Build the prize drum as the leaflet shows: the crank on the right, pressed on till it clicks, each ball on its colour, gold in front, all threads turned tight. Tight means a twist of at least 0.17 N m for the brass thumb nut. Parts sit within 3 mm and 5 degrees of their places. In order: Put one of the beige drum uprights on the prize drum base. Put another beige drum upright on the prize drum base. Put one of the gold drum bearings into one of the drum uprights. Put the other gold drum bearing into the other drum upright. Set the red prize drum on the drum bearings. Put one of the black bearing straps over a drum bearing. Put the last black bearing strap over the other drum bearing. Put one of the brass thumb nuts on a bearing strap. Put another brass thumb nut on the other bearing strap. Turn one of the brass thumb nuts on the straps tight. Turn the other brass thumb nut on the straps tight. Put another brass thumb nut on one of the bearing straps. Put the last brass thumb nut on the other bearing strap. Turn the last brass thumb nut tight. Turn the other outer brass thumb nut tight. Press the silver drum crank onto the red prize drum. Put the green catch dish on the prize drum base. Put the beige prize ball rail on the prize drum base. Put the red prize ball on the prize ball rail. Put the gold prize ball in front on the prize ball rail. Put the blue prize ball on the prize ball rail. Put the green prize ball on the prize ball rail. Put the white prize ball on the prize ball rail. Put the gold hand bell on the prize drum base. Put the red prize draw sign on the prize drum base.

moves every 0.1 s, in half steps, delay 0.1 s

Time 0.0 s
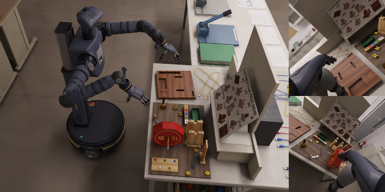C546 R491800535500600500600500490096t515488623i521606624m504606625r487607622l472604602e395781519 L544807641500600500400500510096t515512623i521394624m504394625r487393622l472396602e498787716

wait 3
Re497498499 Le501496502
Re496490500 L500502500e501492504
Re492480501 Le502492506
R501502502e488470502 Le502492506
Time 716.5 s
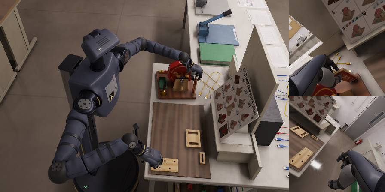C546 R511797431500600500600500493046t515505625i515588625m506544574r490540566l479539559e415757396 L594834621503600501400503493003t515467624i516439625m507458573r490459566l478461560e495783654

L499470498
L497454497
L490448485
L479452467
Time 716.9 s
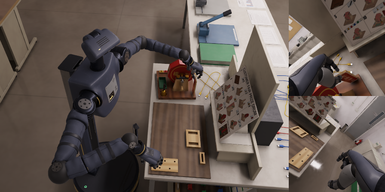C546 R511797431500600500600500493046t515505625i515588625m506544574r490540566l479539559e415757396 L594828621504600501400504493004t515467624i516439625m507457574r490459566l478461560e496780655

L465466445499500503500
L454482427
L448494417499500503500
L447500413
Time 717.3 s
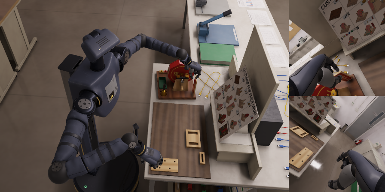C546 R511797431500600500600500493046t515505625i515588625m506544574r490540566l479539559e415757396 L587821610503600501400503493004t515467624i516439625m507457574r490459566l478461560e496778656

L446500411499500503500
L444500412500500504500
L447500415
L452500422499500503500
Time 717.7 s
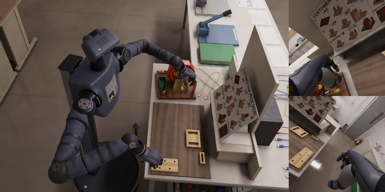C546 R511797431500600500600500493046t515505625i515588625m506544574r490540566l479539559e415757396 L573820588501600500400501492004t515467624i516439625m507457574r490459566l478461560e501790648

L463500439
L475500460
L486500480
hold
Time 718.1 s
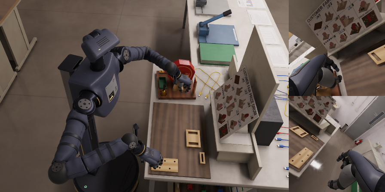C546 R511797431500600500600500493046t515505625i515588625m506544574r490540566l479539559e415757396 L566820576500600500400500492004t515467624i516439625m507457574r490459566l478461560e504795643

hold
L500500500
hold
hold
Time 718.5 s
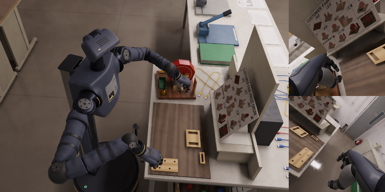C546 R511797431500600500600500493046t515505625i515588625m506544574r490540566l479539559e415757396 L566820576500600500400500492004t515467624i516439625m507457574r490459566l478461560e504795642

hold
hold
hold
hold
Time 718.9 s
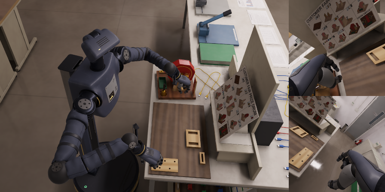C546 R511797431500600500600500493046t515505625i515588625m506544574r490540566l479539559e415757396 L566820576500600500400500492004t515467624i516439625m507457574r490459566l478461560e504795642

done
